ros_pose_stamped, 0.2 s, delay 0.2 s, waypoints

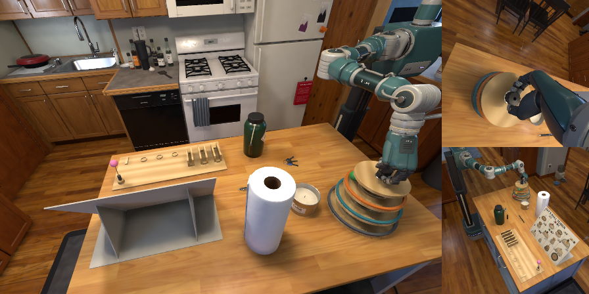R 549 -483 206, -30 13 -94, 89 -32 -33, 29, tips 15 25 124, 24 69 125, 6 69 125, -10 42 56, -22 41 51. Base. Camera 870 -1038 667, -76 12 -64, 19 98 -4
pose: {position: {x: 0.5495, y: -0.4828, z: 0.2061}, orientation: {x: -0.808, y: -0.565, z: 0.088, w: 0.141}}
gripper: {position: 0.0292}
thumb: {thumb_x: 0.0146, thumb_y: 0.0249, thumb_z: 0.1244}
index: {index_x: 0.0236, index_y: 0.0686, index_z: 0.1254}
middle: {middle_x: 0.0059, middle_y: 0.0695, middle_z: 0.1252}
ring: {ring_x: -0.0098, ring_y: 0.0418, ring_z: 0.0563}
little: {little_x: -0.0217, little_y: 0.0414, little_z: 0.0510}
base: {forward: 0.0000, left: 0.0000, turn_left: 0.000}

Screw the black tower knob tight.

pose: {position: {x: 0.5482, y: -0.4833, z: 0.2062}, orientation: {x: -0.977, y: -0.124, z: 0.016, w: 0.171}}
gripper: {position: 0.0146}
thumb: {thumb_x: 0.0178, thumb_y: 0.0387, thumb_z: 0.1213}
index: {index_x: 0.0226, index_y: 0.0629, index_z: 0.1245}
middle: {middle_x: 0.0055, middle_y: 0.0615, middle_z: 0.1224}
ring: {ring_x: -0.0099, ring_y: 0.0421, ring_z: 0.0560}
little: {little_x: -0.0211, little_y: 0.0408, little_z: 0.0514}
base: {forward: -0.0005, left: 0.0000, turn_left: 0.000}
